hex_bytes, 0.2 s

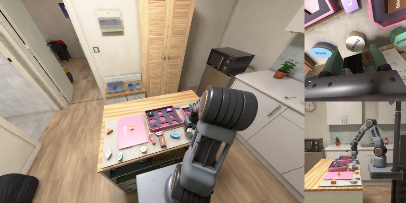R 262 607 400, 0 100 -1, 100 0 8, 63. Base. Camera 1581, 0 66 75, 100 0 0

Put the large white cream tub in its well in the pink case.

8157FE8337FF8038C9548800800800
